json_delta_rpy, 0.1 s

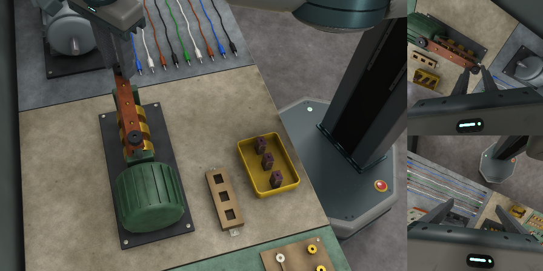R 323 -301 398, 0 0 -100, 0 100 0, 128. L 669 -135 191, 0 0 -100, 37 -93 0, 35. Camera 809 380 763, -29 -45 -85, -85 52 2

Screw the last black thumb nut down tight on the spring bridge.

{"left": {"position": {"x": -0.3, "y": 0.3, "z": 0.1}, "rotation": {"roll": 0.0, "pitch": -0.1, "yaw": 9.6}}}
